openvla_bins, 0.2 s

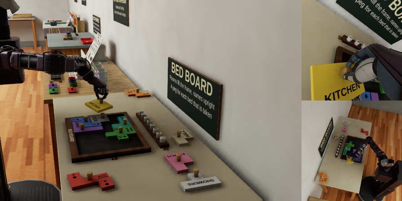R -261 -16 1721, 0 95 32, 100 3 -9, 11, tips 13 29 106, 20 53 105, 2 52 103, -8 34 53, -17 33 49. Base. Camera 641, 0 -95 -32

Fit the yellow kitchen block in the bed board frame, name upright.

127 134 108 128 144 132 0 128 128 128 128 128 128 128 128 128 128 128 128 128 128 128 128 128 128
